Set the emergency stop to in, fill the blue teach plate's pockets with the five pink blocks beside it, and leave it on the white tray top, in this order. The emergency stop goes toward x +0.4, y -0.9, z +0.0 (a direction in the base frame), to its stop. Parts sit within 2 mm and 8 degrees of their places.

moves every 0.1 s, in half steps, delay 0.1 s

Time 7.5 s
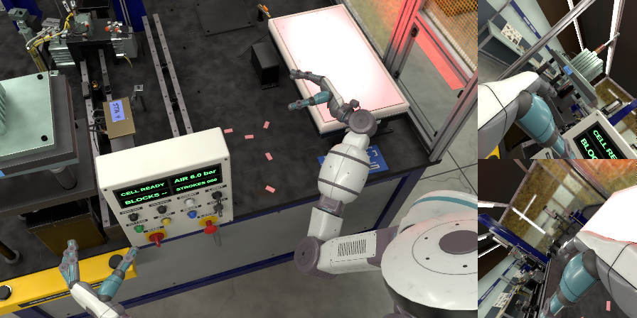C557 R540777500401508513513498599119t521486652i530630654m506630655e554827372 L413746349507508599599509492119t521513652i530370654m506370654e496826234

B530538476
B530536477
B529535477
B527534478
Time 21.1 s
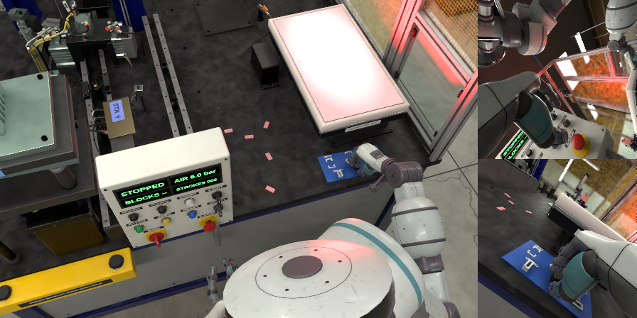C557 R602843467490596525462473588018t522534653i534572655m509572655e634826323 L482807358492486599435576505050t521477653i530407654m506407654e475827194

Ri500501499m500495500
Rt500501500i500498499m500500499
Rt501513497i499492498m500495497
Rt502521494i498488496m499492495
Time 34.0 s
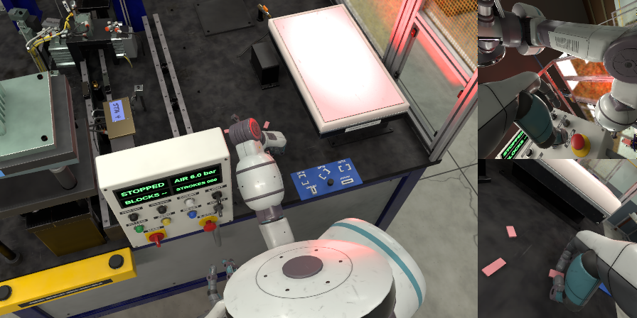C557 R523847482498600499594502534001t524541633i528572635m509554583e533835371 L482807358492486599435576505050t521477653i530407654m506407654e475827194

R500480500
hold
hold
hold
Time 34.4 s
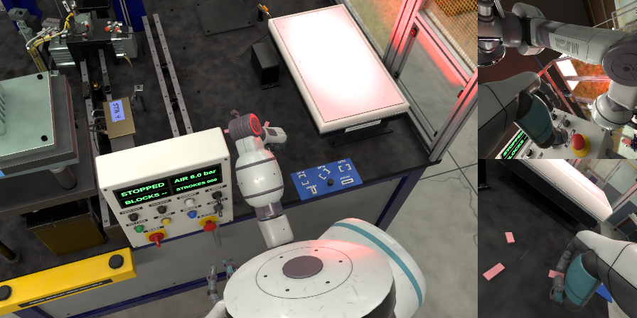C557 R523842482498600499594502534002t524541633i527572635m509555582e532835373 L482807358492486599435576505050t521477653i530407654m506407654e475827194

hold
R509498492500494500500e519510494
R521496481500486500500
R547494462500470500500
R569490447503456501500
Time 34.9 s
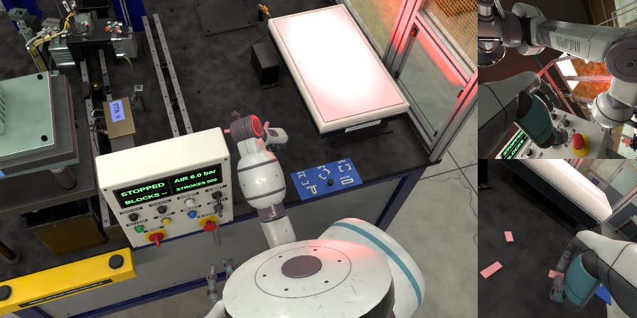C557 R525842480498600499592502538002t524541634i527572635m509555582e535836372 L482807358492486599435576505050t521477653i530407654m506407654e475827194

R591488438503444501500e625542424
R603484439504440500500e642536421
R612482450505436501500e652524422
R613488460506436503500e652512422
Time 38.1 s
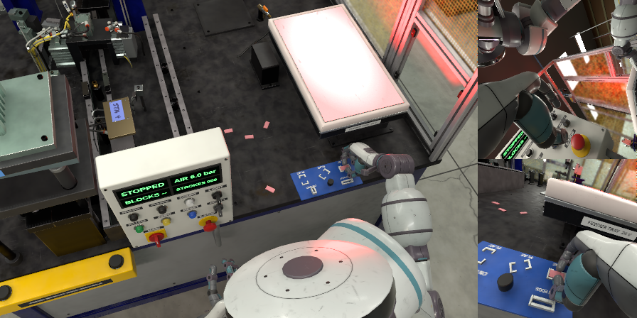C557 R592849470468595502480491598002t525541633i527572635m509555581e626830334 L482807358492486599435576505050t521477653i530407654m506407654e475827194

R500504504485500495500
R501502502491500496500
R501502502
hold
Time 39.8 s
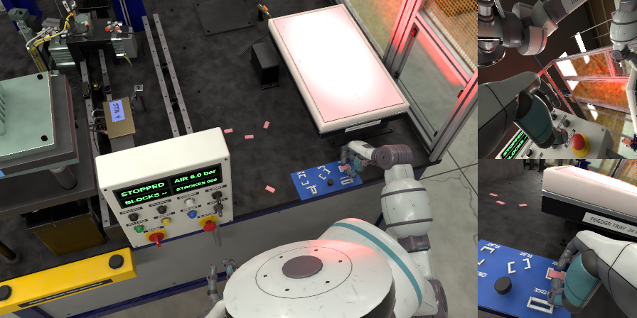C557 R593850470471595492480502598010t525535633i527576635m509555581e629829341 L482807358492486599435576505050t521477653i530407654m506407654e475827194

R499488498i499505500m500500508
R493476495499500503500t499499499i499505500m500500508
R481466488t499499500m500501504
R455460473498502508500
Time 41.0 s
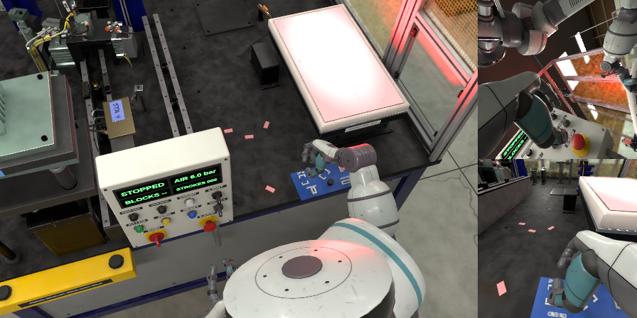C557 R551838464452587489487505599013t524535633i526581635m509554593e611837343 L482807358491486599435576505050t521477653i530407654m506407654e475827194

R393514571498506513500e417516564
R400516578498506513500e413512566
R403516583497506511500
R405518587499506510500
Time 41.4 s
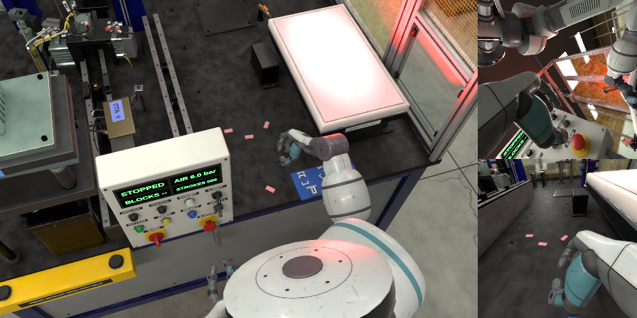C557 R531840477445583488490507599013t524535633i526581635m509554593e595841357 L482807358491486599435576505050t521477653i530407654m506407654e475827194

R405516587500506512500
R404514585500506512500
R402510579499506514500
R405506571499506514500
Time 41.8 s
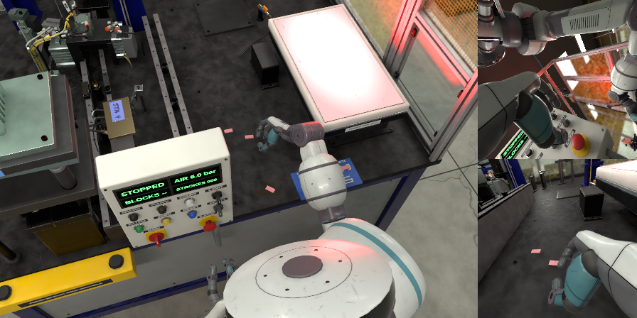C557 R512843494438578488492509599013t524535633i526581635m509554593e580839372 L482807358491486599435576505050t521477653i530407654m506407654e475827194

R412504560500506512500
R434500542501504509500e439490526
R458500524501504506500e459494512
R484500509
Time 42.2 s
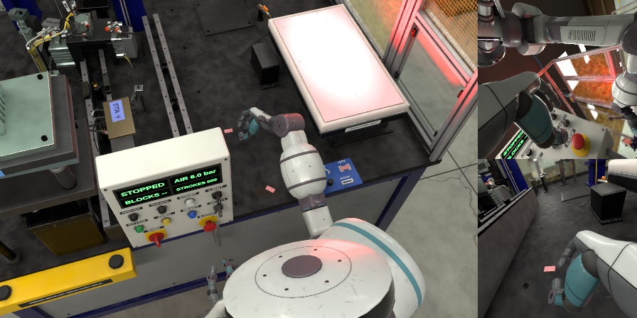C557 R493843507431571489494510599013t524535633i526581635m509554593e565836382 L482807358491486599435576505050t521477653i530407654m506407654e475827194

hold
R502502499
hold
hold
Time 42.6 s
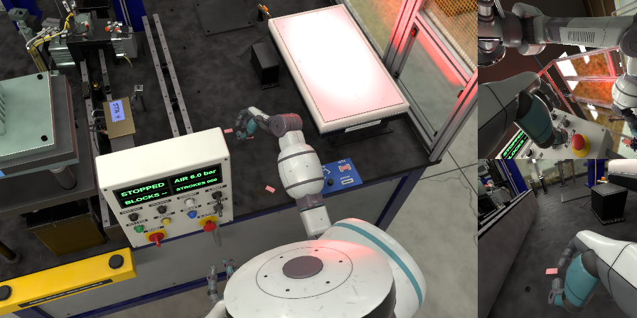C557 R492843508430571490495510599013t524535633i526581635m509554593e563836382 L482807358492486599435576505050t521477653i530407654m506407654e475827194

hold
R491506508500498500500
R481514515500496500500
R467522526500496500500
R460528530500496500500
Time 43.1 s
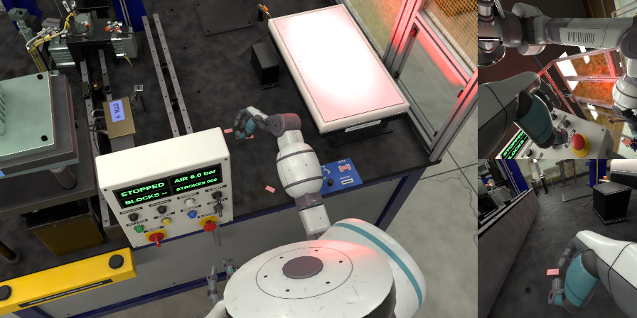C557 R490844509430571489494509599013t524535633i526581635m509554593e562835383 L482807357492486599435576505050t521477653i530407654m506407654e475827194

R464528525500496500500
R478526515
R491520505
R497512502
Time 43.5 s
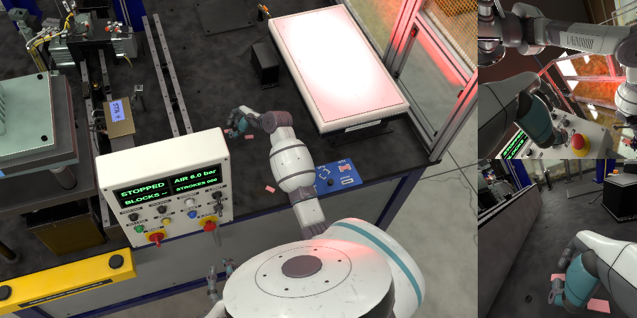C557 R483850514431571487491510599013t524535633i526581635m509554593e558833388 L482807358491486599435576505050t521477653i530407654m506407654e475827194

R500506500500500500500
R500506500
Rt500502500i500499500
Rt500505500i500495500
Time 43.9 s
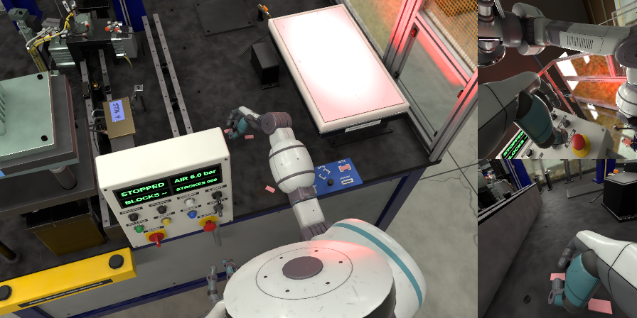C557 R483851514431571487491509599013t524535633i526581635m509554592e558833388 L482807357492486599435576505050t521477653i530407654m506407654e475827194

hold
Ri500495500
Ri500495500
Ri500495500
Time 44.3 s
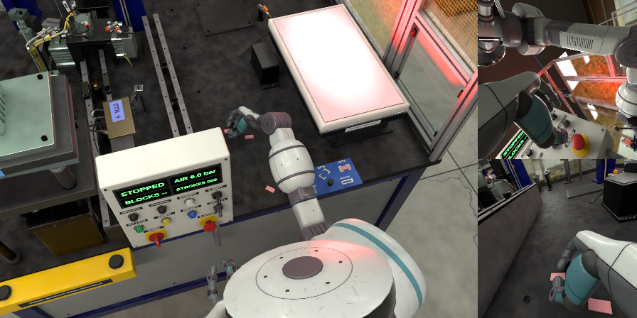C557 R483851515431571488491509599006t524539633i526577635m509554592e558833388 L482807357492486599435576505050t521477653i530407654m506407654e475827194

Rt500502500i500495500
Rt500504500i500495500
Rt500504500i500495500
Rt500501499i500499499
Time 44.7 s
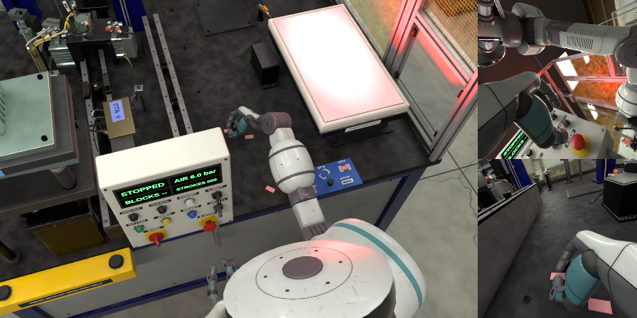C557 R483851515431571488491509599001t524541634i527571636m509554592e558833388 L482807357492486599435576505050t521477653i530407654m506407654e475827194

Rt501503498i501497498m500500498
Ri501497497m500499496
Rt501505498i501495498
R499502498m500500496
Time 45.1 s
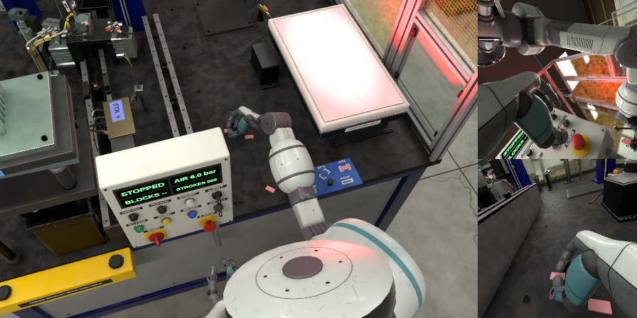C557 R483851515431571488491509599001t524541634i527571635m508554590e558833388 L482807358492486599435576505050t521477653i530407654m506407654e475827194

R499498498m500500496
R499490498m500500496
R499480498t500504498i500496498m500500496
R500466500t500503499i500497499m500501497
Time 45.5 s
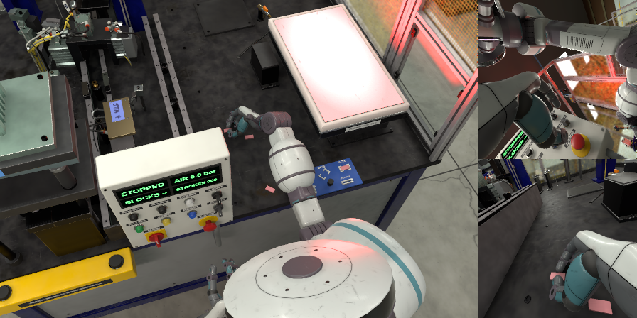C557 R483850514431571487491510599001t524541634i527571636m509554585e558833388 L482807358492486599435576505050t521477653i530407654m506407654e475827194

R500456500m500501499
R500460500
R500472500m500500502
R501488502
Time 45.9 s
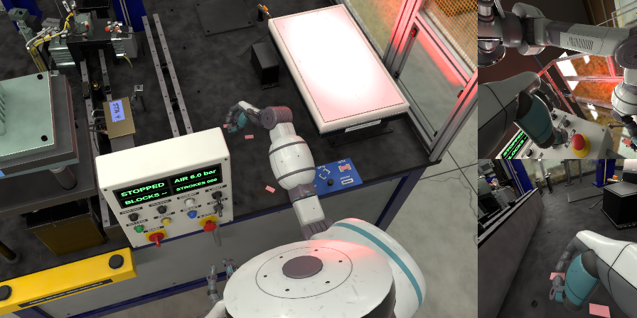C557 R483842514431571487491509599002t524540634i527571636m509555583e558832389 L482807358492486599435576505050t521477653i530407654m506407654e475827194

hold
hold
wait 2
R511498491501500495500
R524498482503500489500
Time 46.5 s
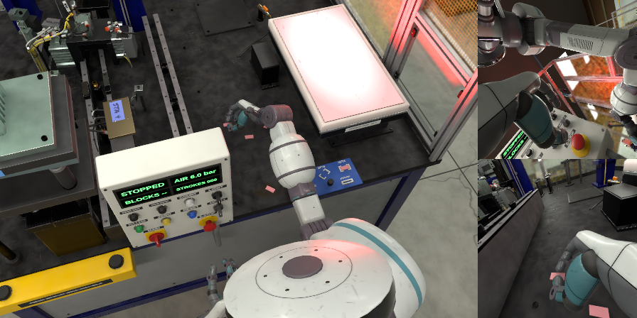C557 R483841514431571487491510599002t524540634i527571636m509554585e558831390 L482807358492486599435576505050t521477653i530407654m506407654e475827194

R551494464506498478500
R573492447510498469500
R592492431512498461500e575520457
R597492424514498455500t501504498i501496498
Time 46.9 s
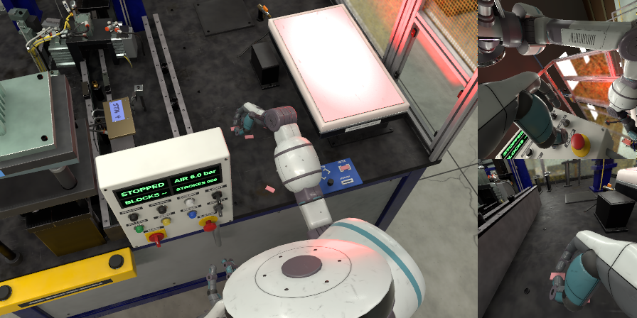C557 R492841508441580490492507599002t524540634i527571636m509554585e566834386 L482807358492486599435576505050t521477653i530407654m506407654e475827194

R598490421513498451500m500500499
R596492418512498449500t500505498i501496497m500500498
R596494415514498448500m500501497
R595496413516498447500
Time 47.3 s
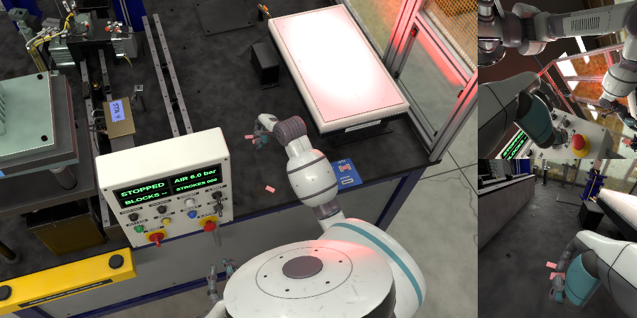C557 R513839492470595499493499600002t524540634i527571636m509555584e584837376 L482807358492486599435576505050t521477653i530407654m506407654e475827194

R594496411515498445500m500500498
R591496409516500443500
R588498408517500442500
R583500404519498441500
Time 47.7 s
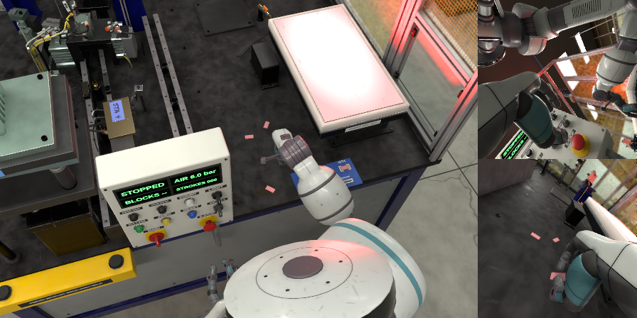C557 R533839475507599511491490599002t524541634i527571636m509555581e603836366 L482807358492486599435576505050t521477653i530407654m506407654e475827194

R582500402518498439500e594470455
R580502401520500438500e590464460
R569506412518500443500e577466465
R556510424516500452500e559470471
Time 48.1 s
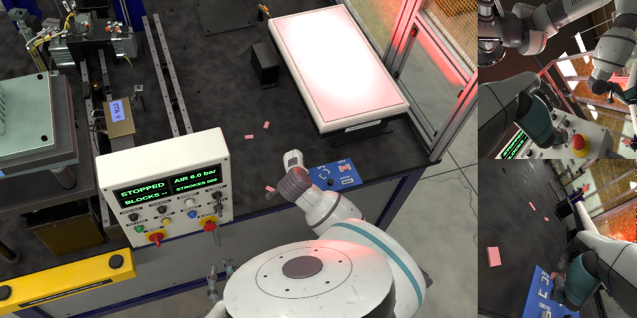C557 R551838456545586524484481597002t524541634i527571635m509555581e622830355 L482807358492486599435576505050t521477653i530407654m506407654e475827194

R536514450511500466500
R519514473504502479500
R507514492501502490500
R502510499t501504498i500497499
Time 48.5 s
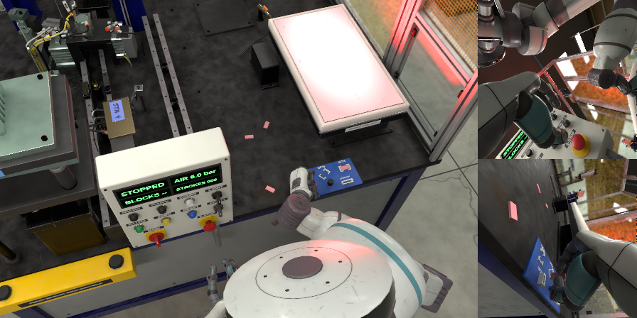C557 R560839445564570531479477595002t524541634i527571635m509555581e631826350 L482807358492486599435576505050t521477653i530407654m506407654e475827194

Rt501503498m500500502
R500502500m500500503
hold
Rm500500502
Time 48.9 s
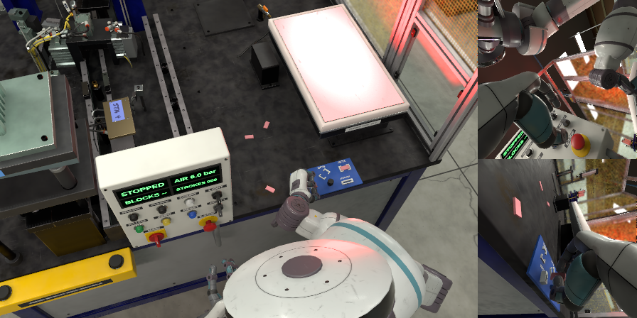C557 R561840445565569531479477595002t524541634i527571636m509555583e631826350 L482807358492486599435576505050t521477653i530407654m506407654e475827194

hold
R500504500
R500508500503500501500
R500512500
R500514500
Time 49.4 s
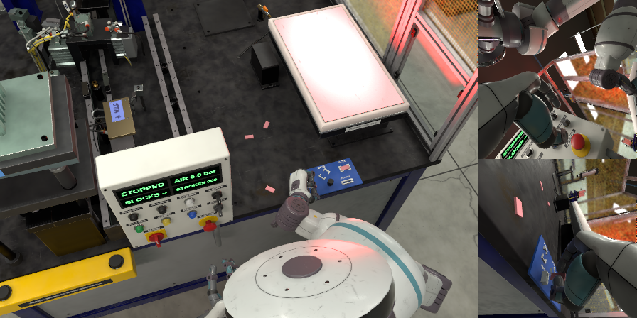C557 R560841445565569531479477595002t524540633i527571636m509555585e631826349 L482807358492486599435576505050t521477653i530407654m506407654e475827194

R500510500
R501504497
R501502497
R501502497
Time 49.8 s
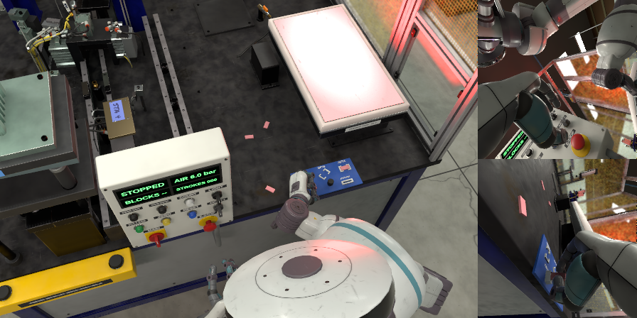C557 R561843445565569532479476595002t524540633i527571636m509555585e631826348 L482807358492486599435576505050t521477653i530407654m506407654e475827194

R501502497497500499500
R500502500492500498500
R498504504486500496500
R498508508481500495500
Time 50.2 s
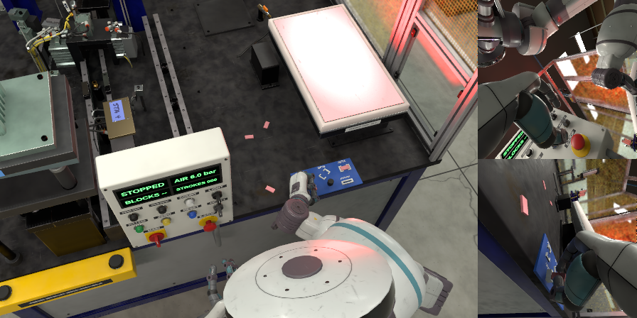C557 R561844444566569530479479595002t524540633i527571636m509555585e631826348 L482807358492486599435576505050t521477653i530407654m506407654e475827194

R500506507483500494500
R499502505489500497500
hold
hold
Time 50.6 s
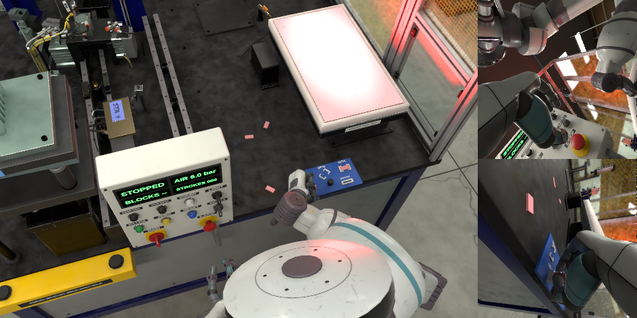C557 R561845445568570523478489597002t524540633i527571636m509555585e628827352 L482807358492486599435576505050t521477653i530407654m506407654e475827194

hold
R500502500
R500506500499500498500e503496505
R500508500497500499500
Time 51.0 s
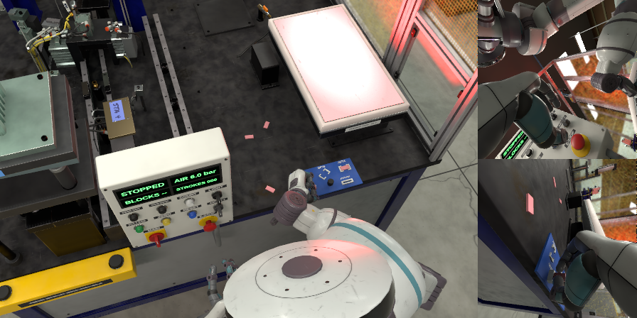C557 R560845445568570523478490597002t524540633i527571636m509555585e628827352 L482807358492486599435576505050t521477653i530407654m506407654e475827194

Rt500503500
R500504500t500501500i500499500
Rt500499500i500501500
hold
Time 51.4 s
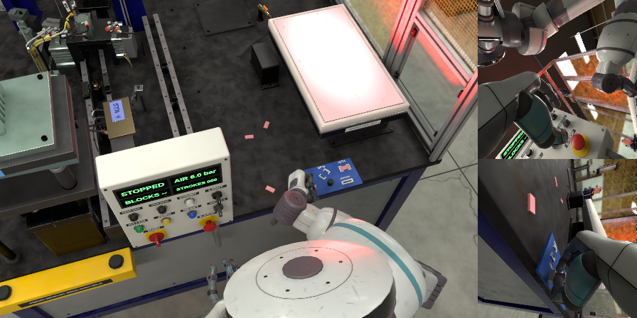C557 R560845445568570522478491597002t524540634i527571636m509555585e628827353 L482807358492486599435576505050t521477653i530407654m506407654e475827194

Rt500498500i500502500
Rt500498500
Rt500496500i499504501
Rt500494500i499506501
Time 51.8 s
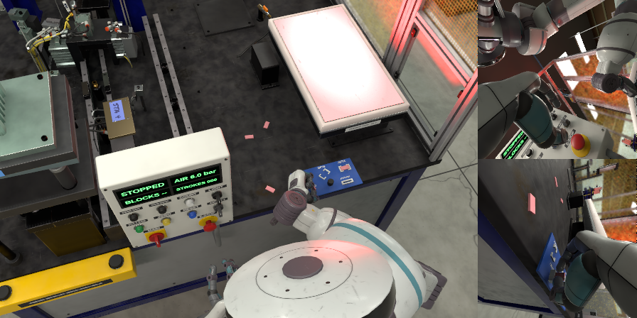C557 R560846445568570522478491597004t524539633i527572635m509555585e628827353 L482807358492486599435576505050t521477653i530407654m506407654e475827194

Rt500496500i499507501
Rt500499500m500500502
Rt500503500m500500505
R500494500t500504500i500500499m500500506
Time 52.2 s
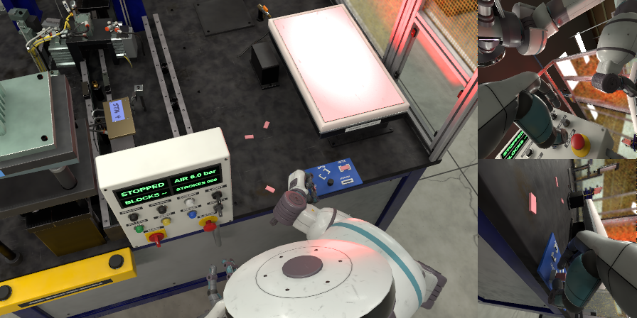C557 R560846445568570522478491597012t524535633i526579636m509555586e628827353 L482807358492486599435576505050t521477653i530407654m506407654e475827194

R496488500m500500505
R488476507498500501500
R475470517498502504500t501498500i500502500m500500502
R457470541495504512500t500497500i499503500
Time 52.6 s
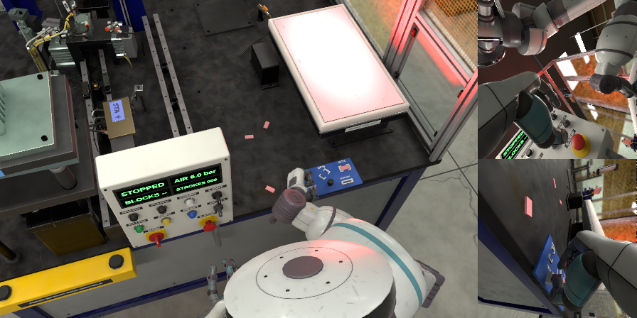C557 R559844445568570522478491597008t524538634i526579635m509554591e627827354 L482807358492486599435576505050t521477653i530407654m506407654e475827194

R439478563494508522500i500503500e421528555
R426486584491510528500
R421492596489510534500
R422496602490508538500
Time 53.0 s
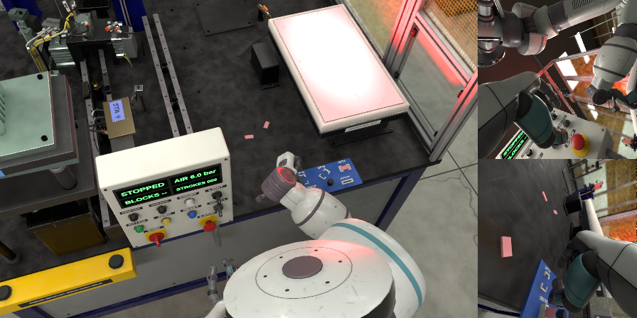C557 R546839459557581514485494599013t524535634i526582635m509554592e612833364 L482807358491486599435576505050t521477653i530407654m506407654e475827194

R425498603491508540500e400510555
R426502604492508539500e405504555
R426504604493510541500e407500551
R428512603493510541500
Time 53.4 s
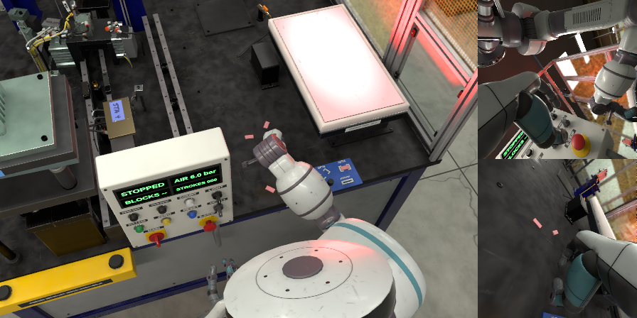C557 R530840480534594504493498600013t524535634i526582635m509554592e590835377 L482807358491486599435576505050t521477653i530407654m506407654e475827194

R427512602495510540500
R432514594498508536500
R439514583498508533500
R456512560500506523500
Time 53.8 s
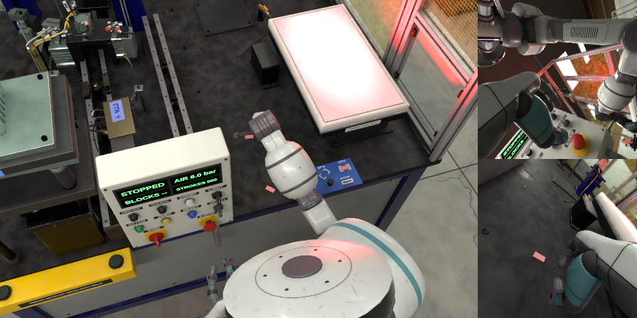C557 R515842499509600498500502600013t524535634i526582635m509554592e572834387 L482807358491486599435576505050t521477653i530407654m506407654e475827194

R472510536501504513500
R488506516503502505500
hold
hold
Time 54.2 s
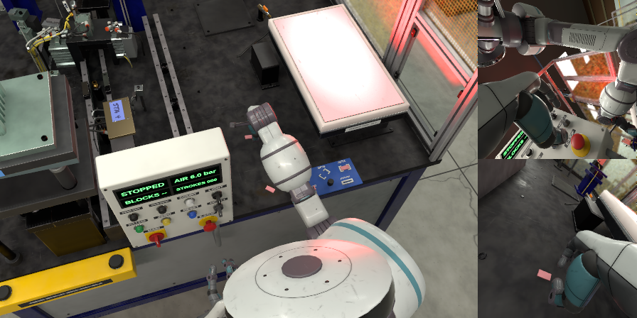C557 R509844506501600497502503600013t524535634i526582635m509554592e564832391 L482807358492486599435576505050t521477653i530407654m506407654e475827194

hold
hold
R494508501500498500500
R488516502500496500500
